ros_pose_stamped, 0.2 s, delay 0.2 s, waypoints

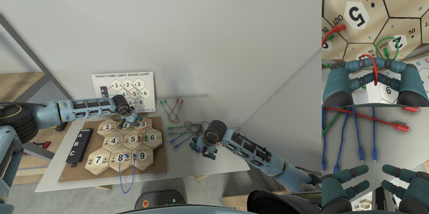R 328 -246 59, -1 1 -100, -61 -79 0, 24, tips 19 -20 109, 19 20 109, -19 20 109, -19 -20 109. L 535 129 96, 22 -9 -97, 49 87 3, 0, tips 19 4 110, 19 -6 111, -19 -9 109, -19 8 109. Base. Head -5 48. Camera 132 -8 669, 67 -6 -74, -9 -100 0
right_pose: {position: {x: 0.3276, y: -0.2465, z: 0.0588}, orientation: {x: -0.947, y: 0.322, z: 0.009, w: 0.003}}
right_gripper: {position: 0.0237}
right_thumb: {thumb_x: 0.0186, thumb_y: -0.0198, thumb_z: 0.1088}
right_index: {index_x: 0.0186, index_y: 0.0201, index_z: 0.1090}
right_middle: {middle_x: -0.0186, middle_y: 0.0197, middle_z: 0.1088}
right_ring: {ring_x: -0.0186, ring_y: -0.0196, ring_z: 0.1088}
left_pose: {position: {x: 0.5348, y: 0.1291, z: 0.0959}, orientation: {x: 0.254, y: 0.960, z: -0.014, w: 0.119}}
left_gripper: {position: 0.0000}
left_thumb: {thumb_x: 0.0186, thumb_y: 0.0039, thumb_z: 0.1101}
left_index: {index_x: 0.0186, index_y: -0.0065, index_z: 0.1107}
left_middle: {middle_x: -0.0186, middle_y: -0.0086, middle_z: 0.1092}
left_ring: {ring_x: -0.0186, ring_y: 0.0083, ring_z: 0.1090}
base: {forward: 0.0000, left: 0.0000, turn_left: 0.000}
head: {pan: -0.087, tilt: 0.837}

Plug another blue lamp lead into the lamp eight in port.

right_pose: {position: {x: 0.3275, y: -0.2458, z: 0.0592}, orientation: {x: -0.948, y: 0.319, z: 0.006, w: 0.003}}
right_gripper: {position: 0.0240}
right_thumb: {thumb_x: 0.0186, thumb_y: -0.0196, thumb_z: 0.1091}
right_index: {index_x: 0.0186, index_y: 0.0205, index_z: 0.1090}
right_middle: {middle_x: -0.0186, middle_y: 0.0194, middle_z: 0.1087}
right_ring: {ring_x: -0.0186, ring_y: -0.0197, ring_z: 0.1087}
left_pose: {position: {x: 0.5321, y: 0.1245, z: 0.0969}, orientation: {x: 0.255, y: 0.960, z: -0.016, w: 0.116}}
left_thumb: {thumb_x: 0.0186, thumb_y: -0.0026, thumb_z: 0.1053}
left_index: {index_x: 0.0186, index_y: 0.0031, index_z: 0.1031}
left_middle: {middle_x: -0.0186, middle_y: -0.0008, middle_z: 0.1043}
left_ring: {ring_x: -0.0186, ring_y: 0.0008, ring_z: 0.1041}
base: {forward: 0.0006, left: -0.0001, turn_left: 0.000}
